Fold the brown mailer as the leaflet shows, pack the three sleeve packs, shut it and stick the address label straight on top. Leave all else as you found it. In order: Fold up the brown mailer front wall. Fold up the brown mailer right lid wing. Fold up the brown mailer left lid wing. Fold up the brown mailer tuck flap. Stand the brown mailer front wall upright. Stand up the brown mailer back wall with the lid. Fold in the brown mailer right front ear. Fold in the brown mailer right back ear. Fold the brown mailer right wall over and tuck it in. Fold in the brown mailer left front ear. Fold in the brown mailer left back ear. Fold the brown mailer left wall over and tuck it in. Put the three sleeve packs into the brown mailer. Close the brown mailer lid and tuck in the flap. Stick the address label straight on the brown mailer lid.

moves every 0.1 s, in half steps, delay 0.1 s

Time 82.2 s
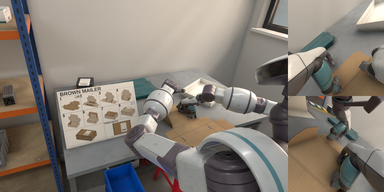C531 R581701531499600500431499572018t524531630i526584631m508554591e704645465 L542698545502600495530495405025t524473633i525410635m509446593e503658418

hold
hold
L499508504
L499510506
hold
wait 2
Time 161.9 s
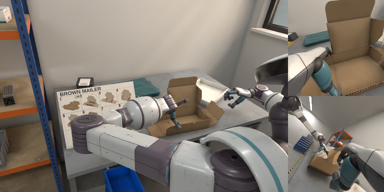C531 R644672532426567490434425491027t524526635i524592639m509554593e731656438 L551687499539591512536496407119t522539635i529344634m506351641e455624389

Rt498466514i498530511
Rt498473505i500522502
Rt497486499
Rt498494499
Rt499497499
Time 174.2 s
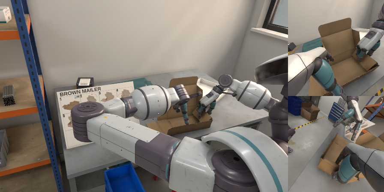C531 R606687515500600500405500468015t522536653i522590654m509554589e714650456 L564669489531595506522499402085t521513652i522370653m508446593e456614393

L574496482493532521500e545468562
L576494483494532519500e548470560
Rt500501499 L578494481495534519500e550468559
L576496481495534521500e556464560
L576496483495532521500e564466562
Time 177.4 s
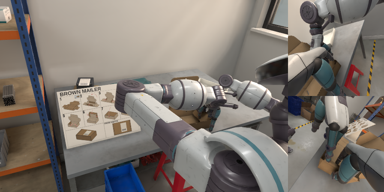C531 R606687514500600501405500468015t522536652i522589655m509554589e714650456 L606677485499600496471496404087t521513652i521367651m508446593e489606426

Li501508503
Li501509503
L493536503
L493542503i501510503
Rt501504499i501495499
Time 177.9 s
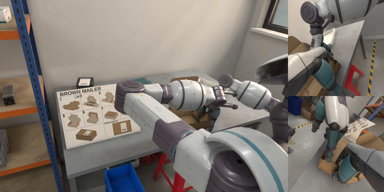C531 R606687514500600501405500468015t522536653i522590655m509554589e714650456 L606677485500600498471498404087t521513652i521367651m508446593e489607426

Rt501505499i500494499m500500499 L491542502i501512504
Rt502507499i501493499 Li501513504
Ri501493499 Li501514504
Rt502508498i501492499m500500499 Li501514504
Rt502509498i501491499m500500498 Li501515504
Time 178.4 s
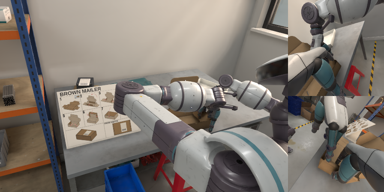C531 R606687514500600501405500468014t522537653i522589654m509554588e714650456 L606677485500600499471499404087t521513652i521368651m508446593e488608426

Rt502510497i501490498 L493540503i502516505
Rt502511498i502489498 Li502518505
Rt502512497i502488498m500500499 L496542501i502519505
Li502519505
Rt502514496i501487497m500500499 L494544501
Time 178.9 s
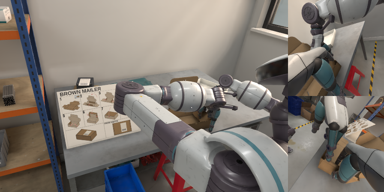C531 R606687514500600501405500468012t522538653i523587654m509554586e714650456 L606677486500600500471500404086t521513652i521369652m508446593e488608426

Rt502515496i501486497m500500499 Li503518505
Rt503516496i502485497m500500498
Rt503517495i502484496
Li504518505
R501506506t503519494i502483496
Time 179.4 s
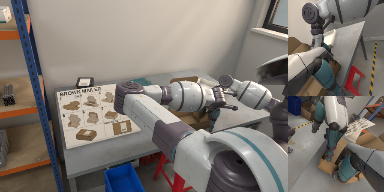C531 R606687514500600501405500468011t522539653i522586654m509554584e714650456 L606677486500600500471500404086t521513652i521370652m508446593e489608426

hold
Rt503520494i502482496m500501499
Rt504521493i503481495m500501498
hold
Rt504522492i503479494
Rt503523492i503478494m500500499
Rt504524492m500500499
Rt504525491i504477493
Rt503523493i503478494m500500498 Li504518505
Rt503518495i502483496 L494550499
Rt503514496i502487497 L495554497
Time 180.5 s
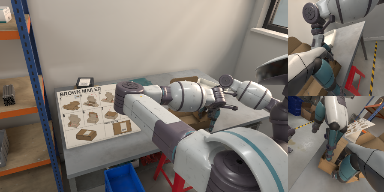C531 R607687514499600500405500468010t522539652i523585654m509555580e714650456 L606677486500600500472500404086t521513652i521370653m508446593e488608426

Rt503511497i501490498 L495558497
Rt502509498i500494499 L495560497
Rt502507498i500496499
Rt502507498i500497499 Li504519505
Rt503506499i500498500
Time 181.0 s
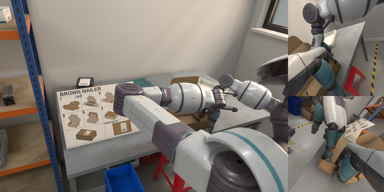C531 R607687514499600501405500468012t522537653i523585654m509555579e714650456 L606678485501600502472502404087t521513652i521368652m508446593e488609425

Rt503509498
Rt503513497i501493499
hold
Rt502510497i500495499
Rt502508498i500497500
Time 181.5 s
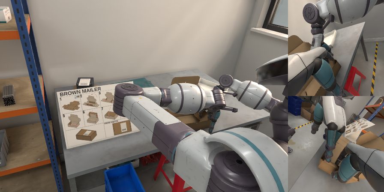C531 R607687514500600501405500468012t522537653i523584654m509555579e714650456 L606678485502600502471503404087t521513652i522367651m508446593e488609425

Rt503513497i501494499 L494552501
Rt504523493i502485496m500500501 L493546503
Rt505531489i504476493 L495538505
L497530505e527486518
Rt505530488i504475492m500500499 L497526505i503519505e527484518
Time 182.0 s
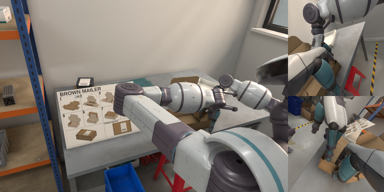C531 R607687515500600500405500468009t523540653i523583654m509555580e714650456 L606677486501600500472501404086t521513652i522370653m508446593e488608426

Rt504530489 L499520504e523486516
Rt504529489 L500516502e520492513
Le520490513
L499520498
hold
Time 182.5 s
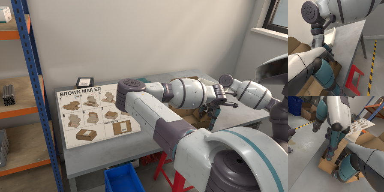C531 R607687515500600500405500468008t523541652i523583654m509555579e714650456 L606676487499600496472496404084t521513652i522373654m508446593e490605427

hold
hold
Li502515503
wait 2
L497530495
L497534493
L496538493
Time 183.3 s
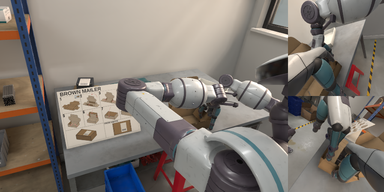C531 R607687515499600500405500468008t523541652i523583654m509555579e714650456 L606676487499600496472496404084t521513652i522374653m508446593e490605427

L496542493
Li502515504
hold
hold
hold
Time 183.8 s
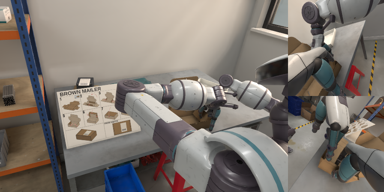C531 R607687515500600500405500468008t523541652i523583654m509555579e714650456 L606677486500600498472498404085t521513652i521372653m508446593e490606427

R499504504
hold
hold
Li504516504
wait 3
L497538497
hold
Rt502515496i502487497 L495542497
Rt500501500i500499500 L495550495
Rt500501500i500499500 L495554495i504516504
Ri500499500 L495554495
R501506506
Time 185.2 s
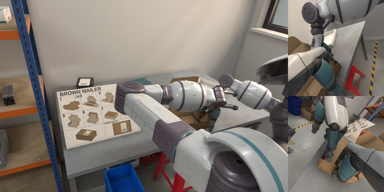C531 R607686514500600501405500468012t522537653i523584654m509555579e714650456 L606677486500600500472500404086t521513652i521370652m508446593e489608426

Li505518505
hold
Rt501505499
Rt501506498i500498499
Rt501507498
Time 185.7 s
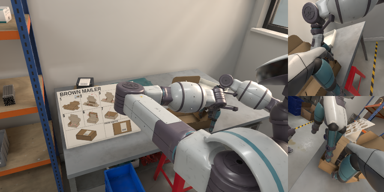C531 R607687514500600500405500468012t522537654i523584654m509555579e714650456 L607678486501600501472501404086t521513652i522369652m508446593e489608426

Rt501508498 Li503519505
Rt500504499i500501501m500499514
Rt500508498i501495500m500499512
Rt501517495i502486497m500500507 L494544499
Rt502527491i504476493m500500497 L496538501i502519505
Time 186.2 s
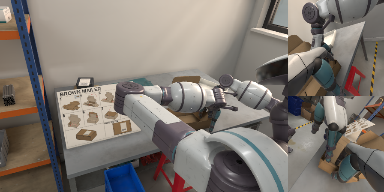C531 R607687515500600500405500468011t522537653i523584654m509554590e714650456 L606678486501600501472501404086t521513652i523368652m508446593e489608426

Rt503530489i504475491 L495532503
Rt503530489i504476492m500500496 L497528503
Rm500500496 L497522503
Rm500500496 L498518501e520486513
Rm500500496 L500518502
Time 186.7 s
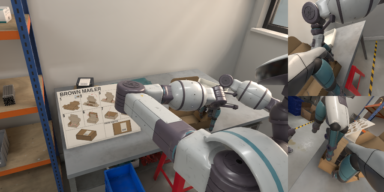C531 R607687515500600500405500468006t523541652i524580654m509554584e714650456 L606676487500600498472498404084t521513652i521373654m508446593e490606427

Rm500500497
L499522496
Rt502527490m500501498
hold
hold
hold
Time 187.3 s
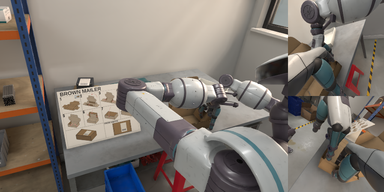C531 R607687515500600500405500468006t523541652i524580654m509555579e714650456 L606676487499600495472495404083t521513652i522374654m508446593e491605427

hold
L499530494
L499536494
L498542491
L498546491i504513503
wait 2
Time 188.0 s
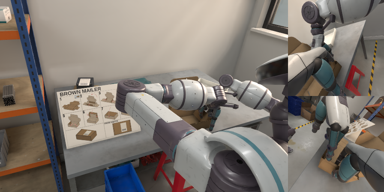C531 R607687515500600500405500468006t522541652i524580654m509555579e714650456 L606677486500600498473498404085t521513652i520372653m508446593e490607427

Li505515504
hold
Li506515504
hold
R501504504
hold
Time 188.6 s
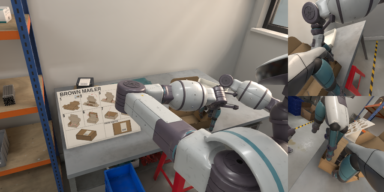C531 R607687515500600500405500468006t522541652i524580654m509555579e714650456 L606677486500600499473499404085t521513652i521372653m508446593e490607427

hold
hold
Li506516504
Rt504527490i504476491m500501499
hold
hold
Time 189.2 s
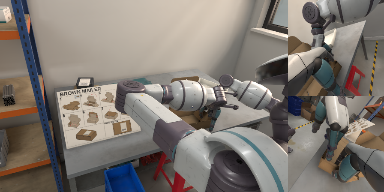C531 R607687515499600500405500468006t522541652i524580654m509556579e714650456 L606677486500600499473499404085t521513652i522372653m508446593e490607427

Li505516504
Rt502514496i502488497 L497544495
Rt499500500i500500501 L497552495
Rt500500499i500501500 L497554493
Rt500501500i500500499 L497554495
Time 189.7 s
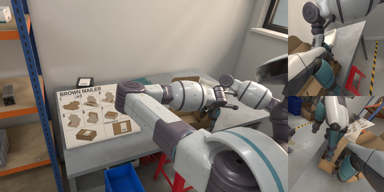C531 R607686515499600500405500468010t522538653i524580654m509556578e714650456 L607677486500600500472500404086t521513652i522370652m508446593e489608426

Rt501504499i500499499 Li504519505
Rt501505499i500499500
Rt500507499i499501501m500498514 Li501521506
Rt500513497i500496500m500498511
Rt501519495i501490497m500499505 Li500522506
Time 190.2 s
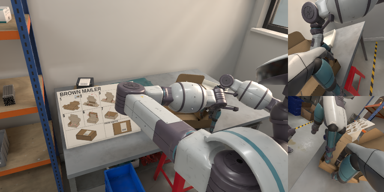C531 R608687515500600500405500468013t522534654i523581654m509554585e715650456 L607678486501600500471501404088t521513652i525365651m508446593e489609426

Rt501516496i501491498m500500496
Rt501512497i501496499m500500496 Li500522506
Rt501509498i500501500m500500496
Rt501507498i500502500m500500496
Rt501514496i500495498m500501497 L492542500i501521505
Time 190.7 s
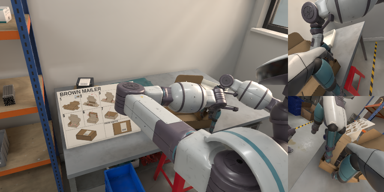C531 R608687515500600500405500468010t521536653i524579653m509554583e714650456 L607678486501600500471501404087t521513652i522367652m508446593e489608426

Rt502524492i502484495 L493536503
Rt503530489i504477492m500501499 L493530503
Rm500501499 L495526503
Ri504479493m500501498 L497522503i505516504
Rt502525491 L500516502e520486513
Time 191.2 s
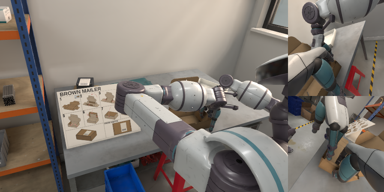C531 R607687515500600500405500468003t522542652i524576653m509555580e714650456 L607677486500600499472499404084t521513652i519373653m508446593e490607426

R499502504i503479492 L500516500i506514504
L500518498
Rt502524491
Li506512503
hold
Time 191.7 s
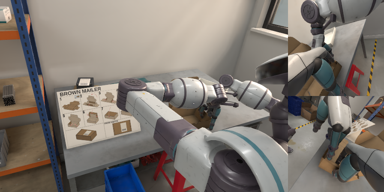C531 R607687515500600500405500468002t522543652i524576653m509556579e714650456 L606676487498600495473495404083t521514652i521376654m508446593e491605428

hold
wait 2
L502530492
L502538490
L500544490i506512503
L498550491
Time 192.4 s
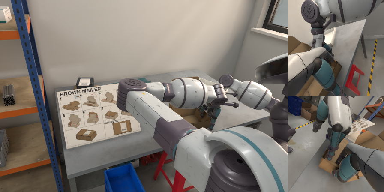C531 R608687515500600500405500468003t522543652i524576653m509556579e714649456 L607676487499600497473496404084t521514652i521374654m508446593e491606427

L498548491
hold
hold
hold
R501504504
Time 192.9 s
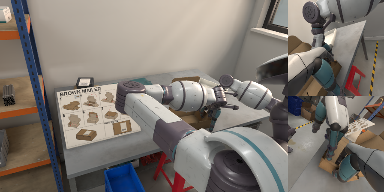C531 R608687515500600500405500468003t522542652i524575653m509556579e714650455 L607677487500600500473499404085t521514652i521372653m508446593e490607427

hold
hold
Li506516504
Rt502516495i502486496 L499544498
Rt500504499i500497499 L499550496
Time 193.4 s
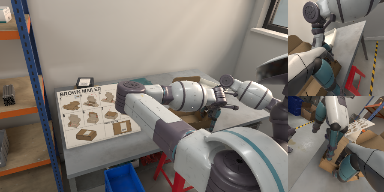C531 R608687515500600500405500468003t522543652i524575653m509556579e715650455 L607677486500600500473500404085t521514652i522371653m508446593e490607427

Rt500500499i500501500 L497556495
Rt500501499
R497506505
Rt501503500i499507502m500499503 L493548496i502522506
Rt501506499i499504501m499498513
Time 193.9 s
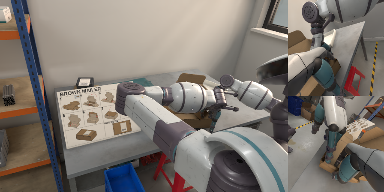C531 R608687515500600500405500468011t521535653i524577653m509556579e715650455 L608679486501600501472501404088t521514652i526365651m508446593e490609426

Rt501512498i500497500m500499510
Rt502519495i502489497m500500502
Rt502519495i502488497m500500496 Li499525507
Rt502515496i501493498m500500496 Li498526507
Rt502509498i500497499m500500496 Li498526507
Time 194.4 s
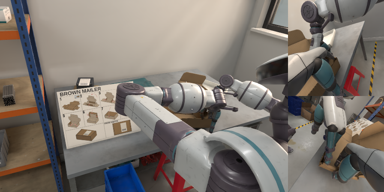C531 R608688515500600500405500468006t521539653i524576653m509554586e715650455 L607679486501600500471500404090t521513652i527362650m508446593e489609426

Rt502507499i500499500m500500496 Li497526507
Rt503511497i501494498 L490538498i497526507
Rt504521493i503485495m500501498 L490530500i496526507
Rt505528490i504478492 L491524502i496526507
Rm500501498 L493518503
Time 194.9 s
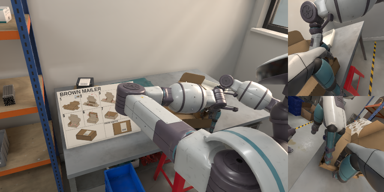C531 R608687515500600500405500468004t521540652i524575653m509554581e714650455 L608679486501600499470500404089t521513652i524363650m508446593e490609426

Rt504525491i503479492 L493516503i498522505
L495514503e520484513
Rt503521492i503477491 L497512503i502516504
Ri503475490
Ri503474490m500501499 L500518498i504511503
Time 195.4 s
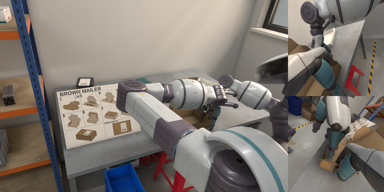C531 R607687515500600500405500468000t522548651i526575653m509555579e714649455 L607676487499600495472495404082t521513652i518377654m508446593e491605428

Li505511503
hold
Li506511503
Li506511503
Li506511503
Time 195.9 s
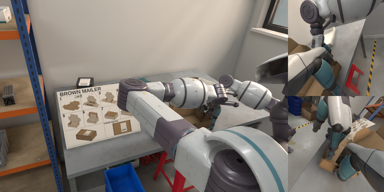C531 R607687515500600500405500468000t522548651i524574654m509556578e714649455 L607676487498600495473494404082t521514652i519377654m508446593e492605428

Li506511503
Li506511503
Li506511503
Li506511503
hold
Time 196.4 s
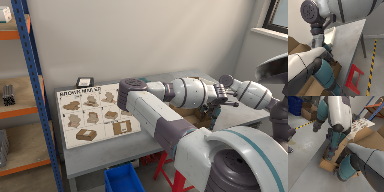C531 R608687515500600500405500468000t522547651i524574654m509556578e715649455 L607676488498600495473494404083t521514652i521376654m508446593e492605428

hold
hold
Li505512503
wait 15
Rt504521493i505475489
L501520494
L501514494
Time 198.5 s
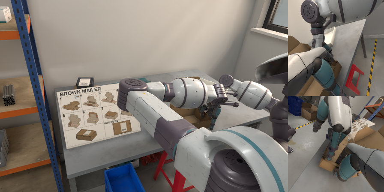C531 R608687515500600500405500468000t523547652i527574654m509556578e714649455 L607676488498600495473494404083t521514652i522376654m508446593e492605428

Rt502523492i501472488 L499506494
R500504500 L501498494i503512503
R496504499 L501492496
L500494498
R499504504 Li499499499
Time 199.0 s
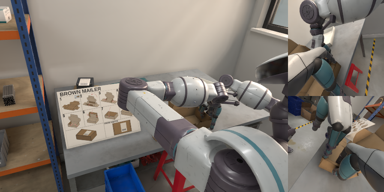C531 R607687515500600500405500468000t522547652i524573654m509556578e714649455 L607675486498600492472491404078t521514652i526386657m508446593e492604428

R501504502 Li496487497
Rt505522492i505473488 Li496484496
hold
L500500502i499495498
hold
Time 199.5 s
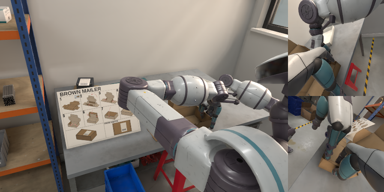C531 R607687515500600500405500468000t523548652i527574654m509556578e714649456 L607675486497599490472489405085t521514652i522373654m508446593e492604428

L500500500
hold
Rt502520492i501472487
hold
hold
